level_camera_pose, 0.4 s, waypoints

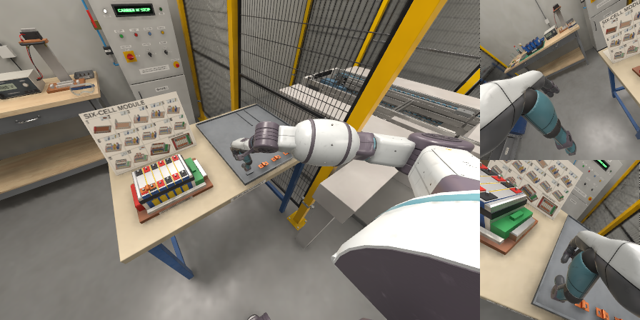R 4 535 497, -1 100 3, -53 -3 85, 19, tips 24 31 133, 25 86 135, 9 54 93. L -627 288 -7, 0 100 1, 74 1 -67, 119, tips 21 14 152, 30 -130 154, 6 -130 154. Base. Head -28 46. Camera 618, 0 72 70, 100 0 0
R501634374499600503447497585019t500500500i500500500m500500500 L343572248500600501574501433119t500500500i500500500m500500500 B500500500 E500500

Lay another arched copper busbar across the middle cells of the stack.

R531647388499600503446497584019 L343572248500600501574500433119
